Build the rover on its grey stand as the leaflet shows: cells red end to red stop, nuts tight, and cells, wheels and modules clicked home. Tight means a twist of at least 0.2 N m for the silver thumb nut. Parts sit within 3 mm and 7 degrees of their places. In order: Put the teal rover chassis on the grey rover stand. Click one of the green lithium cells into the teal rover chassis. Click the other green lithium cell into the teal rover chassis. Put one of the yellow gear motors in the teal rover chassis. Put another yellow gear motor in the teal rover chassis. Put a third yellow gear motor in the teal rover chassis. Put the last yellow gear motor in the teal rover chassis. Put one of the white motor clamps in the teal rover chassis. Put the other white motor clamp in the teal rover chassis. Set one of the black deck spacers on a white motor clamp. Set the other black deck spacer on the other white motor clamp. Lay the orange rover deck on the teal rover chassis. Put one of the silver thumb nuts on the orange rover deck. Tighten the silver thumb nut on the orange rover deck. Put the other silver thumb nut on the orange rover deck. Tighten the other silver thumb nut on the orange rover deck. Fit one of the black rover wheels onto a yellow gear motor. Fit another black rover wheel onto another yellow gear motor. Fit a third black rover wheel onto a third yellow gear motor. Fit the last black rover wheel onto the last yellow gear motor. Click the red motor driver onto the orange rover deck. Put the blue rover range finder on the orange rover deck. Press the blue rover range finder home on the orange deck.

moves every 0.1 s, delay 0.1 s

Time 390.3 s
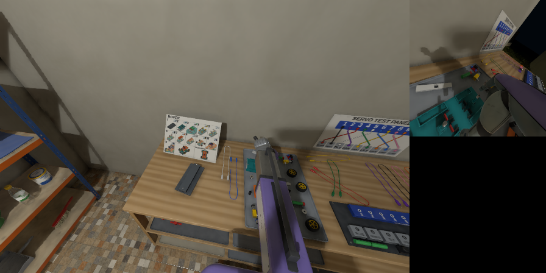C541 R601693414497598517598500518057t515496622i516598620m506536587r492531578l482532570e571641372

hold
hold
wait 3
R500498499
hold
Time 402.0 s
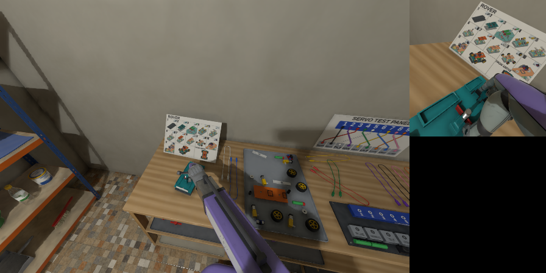C541 R475709394479598504504497600048t515502623i515599620m507532570r493529565l483531557e499654342

Rt500494499i500502499m500502511l500500510
Ri501499501m500503508r500500506l500500506
Ri500498501m499503506r500500505l500501504
Ri500498501r500501503
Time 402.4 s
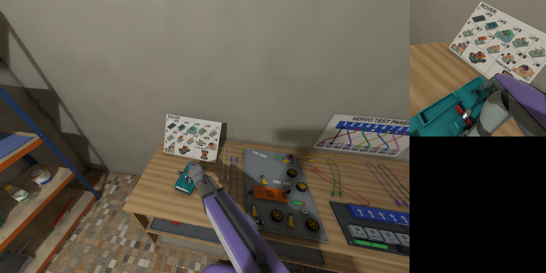C541 R475709394479598504504497600059t515494622i515602619m507535584r492530574l482531566e499654342

Rr499501502l500501502
R501490499m500500501r499501502l500501502
R501474498
R501462498r500501501l500500502
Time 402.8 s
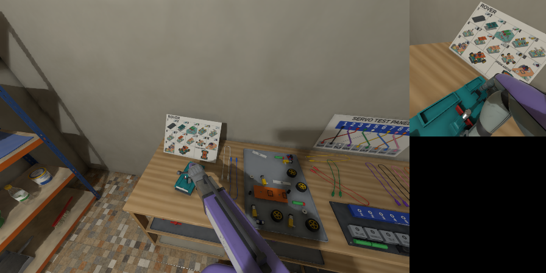C541 R475706394479598504504497600059t515494622i515600620m506536586r491531577l482532569e499651342

R500459498
R500464499
R500474499
R501484499
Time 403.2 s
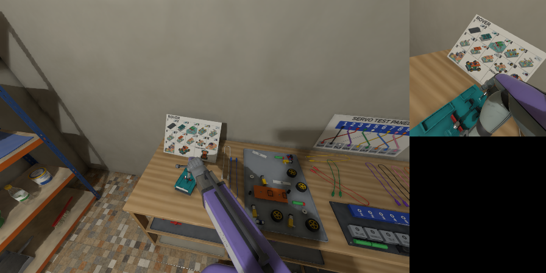C541 R475691394479598504504497600059t515494622i515600620m506536587r491532578l482532570e499639341

hold
hold
hold
hold
Ri501501500m500502504
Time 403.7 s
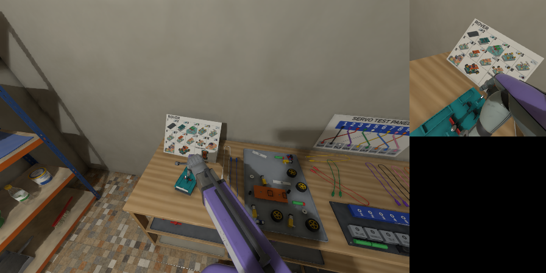C541 R475689394479598504504497600059t515494622i515600620m506536587r491532578l482532570e499638341

Rt500498500i504502500m499513520
Rt500497500i506503499m499536533
Rt500497500i506503499m500556529
Rt500498500i505502499m501548515
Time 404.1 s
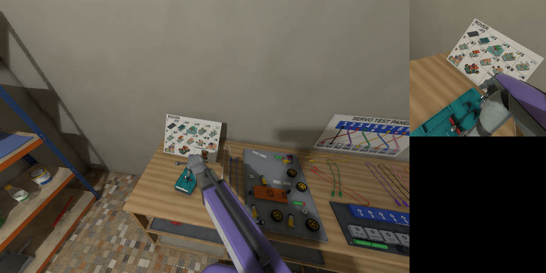C541 R475689394479598504504497600080t515491622i521603619m505571620r491532578l482532570e499638341

Rm501530503
Rt500499500m501516500
hold
R501497499t500503500i500498501m500498500
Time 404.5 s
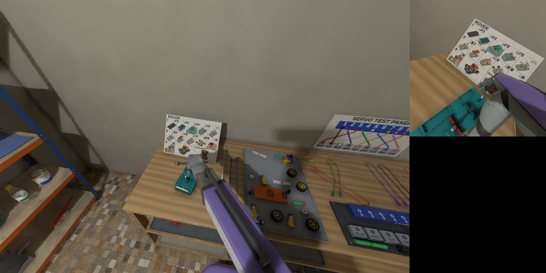C541 R475689394479598504504497600093t515490622i524604619m506604623r491532578l482532570e499638341

R505489500t500506500i500495502m500491500
R512481502500501499500t500509500i500492502m500489499
R530481507500501498500t500510500i500491502m500490499
R547486512500501498500t500511500i500491502m500490500
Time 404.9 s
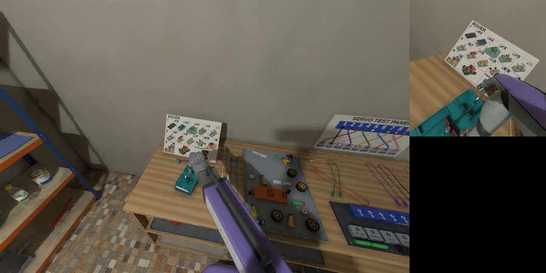C541 R481683395481598504505497600079t515500622i524596621m506593623r491532578l482532570e503633342

R560493516499502498500t500511500i500493502m500490500
R565499518499502497500t500510500i500492501m500489500
R565503518t500508500i500491500m500489500
R566505518500501497500t500506500i500490500m500489500
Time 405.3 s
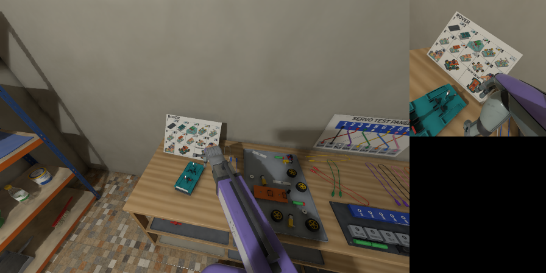C541 R506682403483599503506498600055t515512622i524585623m506579623r491532578l482532570e522632348

R566506517500502497500t500506500i500490500m500495500
R566507517500502497500t500506500i500494500m500496500
R565507518500502497500t500506500i500495500
R565507518500502497500t500506500i500495500
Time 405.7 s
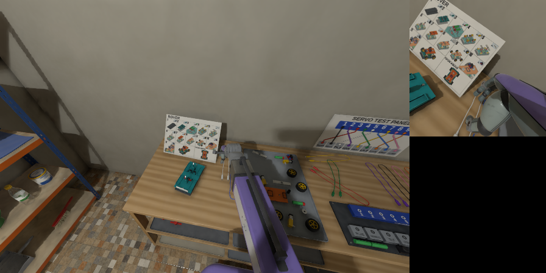C541 R532685411486599503508498600039t515520622i524575623m506572623r491532578l482532570e541634355

R566507518500502497500t500498500i500499500m500498500
R566507517t500506498i499494499m500495498r500499497l501500499
R565507517500502498500t500502500i500498500m501500500r500500499l501500501
R566507518499502497500t500506499i500498500m500498500r500500499l501500500
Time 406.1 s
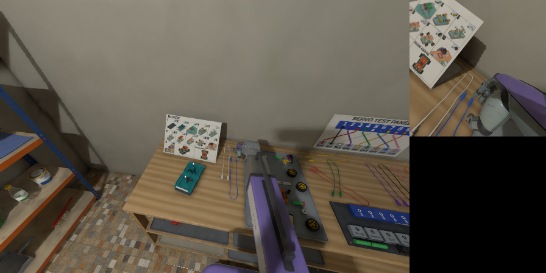C541 R559688418489599503510499599030t515524621i523570622m506569622r491531577l482532569e562636363

R565507518499502497500t501513497i500495499m500495499r500499496l501500498
R566507518500501497500t500501500i500501500m500501500r500499500l500500501
R565507518500501497500t500496502m500504501r500500501
R566507518500502497500t499493502
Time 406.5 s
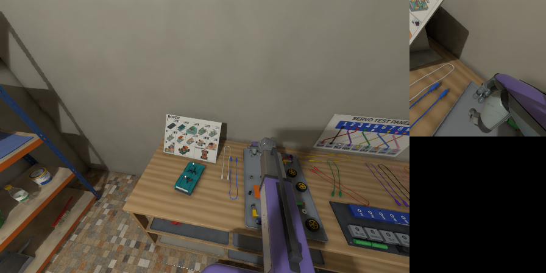C541 R585692426492600501512499599027t515528621i524570623m506569622r491531578l482532569e583639373

R565507518500502497500
R565507518500502497500
R565508518500502497500t500499500
R564510517500502497500
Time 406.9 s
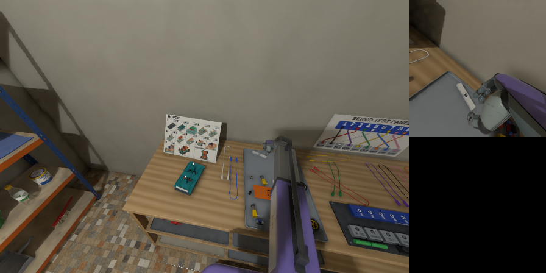C541 R612695434496600501514500599032t515525622i524571623m506571623r491531578l482532570e604642382

R560513516
R554515515499501497500
R544518512
R532520509500501498500
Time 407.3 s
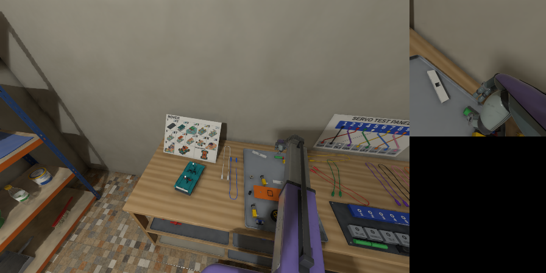C541 R640698439498600499516501599032t515524622i524571623m506571623r491531578l482532570e628643389

R517519505
R507516501
R501509499500501499500
hold
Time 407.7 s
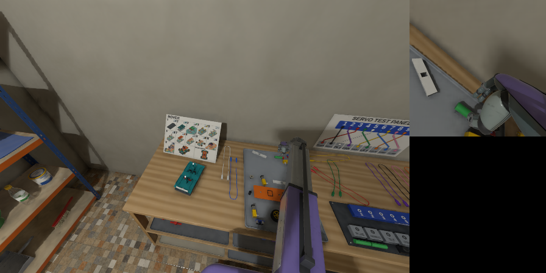C541 R645704441499600500517500599032t515524622i524571623m506571623r491531578l482532570e632649390

hold
hold
hold
R499508497
R498517495500499500500
